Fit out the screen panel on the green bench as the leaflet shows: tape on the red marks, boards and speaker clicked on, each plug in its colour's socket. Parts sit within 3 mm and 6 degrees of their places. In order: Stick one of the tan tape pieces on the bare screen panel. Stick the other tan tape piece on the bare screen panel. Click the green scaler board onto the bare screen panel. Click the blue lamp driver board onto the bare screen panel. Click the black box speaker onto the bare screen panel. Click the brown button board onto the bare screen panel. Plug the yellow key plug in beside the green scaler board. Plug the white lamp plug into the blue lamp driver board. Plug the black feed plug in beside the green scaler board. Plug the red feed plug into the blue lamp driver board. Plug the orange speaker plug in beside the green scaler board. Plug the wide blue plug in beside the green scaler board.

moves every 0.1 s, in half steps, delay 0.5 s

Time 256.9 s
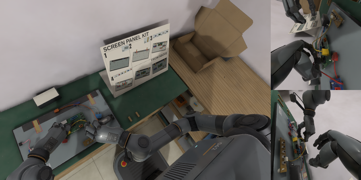C563 R481659278446563557419443487042t516518624i526576624m506576625r487541566e605665290 L441674278466572561430524432009t518472608i525439609m506455564r486457556e484641157

L503510503504502505500
L501504502
hold
hold
hold
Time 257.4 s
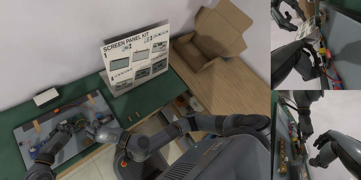C563 R481659278446563557419443487042t516518624i526576624m506576625r487541566e605665290 L442675279459552575421521442009t518472608i525439609m506455564r486457556e492647158

hold
L500500503500498500500
L498502507500496500500t500495499i500503499m500500501r500500501
L500504506t500496499r500501502
L501506502m500501502
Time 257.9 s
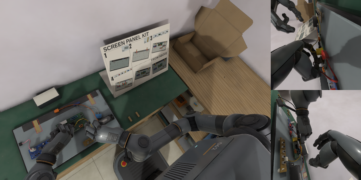C563 R481659278446563557419443487042t516518624i526576624m506576625r487541566e605665290 L442675280459551576420521443009t518472608i525439609m506455564r486457556e492648159

L500508500m500501502r500501502
L500508500m500501502
L500506497m500500502r500500502
L502504496
L503504495t501497499e499494493
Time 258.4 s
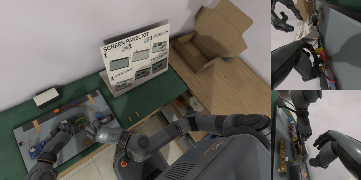C563 R481659278446563557419443487042t516518624i526576624m506576625r487541566e605665290 L442676281458550575422521442009t517472608i525439609m506455565r487458558e493648159

L503504495
L502504496m500500501r500501501
Li500503499
hold
hold
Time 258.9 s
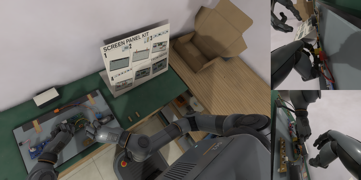C563 R481659278446563557419443487042t516518624i526576624m506576625r487541566e605665290 L442677280458550575422521442008t516471608i525438609m506456567r487458560e493648159

Lt502495498i500505497
L500504500t502491497i499509496m500500499r500499499
L498504501500496497500t502489496i499510495m500500498r500499498
L497506500502496496500m500500497r500500497
L499508498502502496500m500500497r500499497
